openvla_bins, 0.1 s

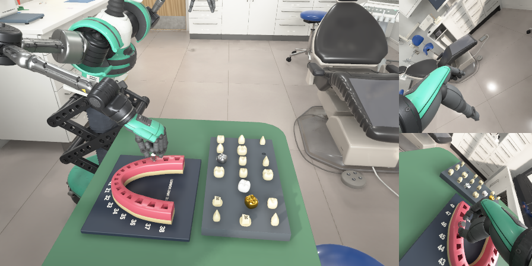R -129 58 835, 0 83 55, 100 1 -1, 11, tips 16 28 124, 16 66 126, 6 43 74, -10 40 66, -22 39 60. L 9 -639 1531, 1 84 55, -99 -5 10, 96, tips 15 12 123, 21 -106 124, 4 -106 125, -13 -107 122, -28 -104 102. Base. Camera 584, -1 -84 -55

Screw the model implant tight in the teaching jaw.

128 128 128 128 97 107 31 128 128 128 128 128 128 128 128 128 128 128 128 128 128 128 128 128 128 128 128 128 255 128 128 128 128 128 128 128 128 128 128 128 128 128 128 128 128 128 128
